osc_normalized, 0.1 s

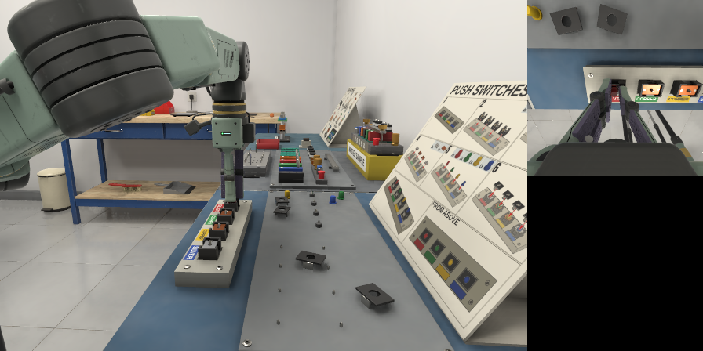R 605 88 50, 0 0 -100, -26 -96 0, 12. Base. Camera 541 -551 246, 19 95 -25, 98 -20 0

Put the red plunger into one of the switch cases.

[0.000, 0.000, 0.000, 0.000, 0.000, 0.000, 0.60, 0.000, 0.000, 0.000]
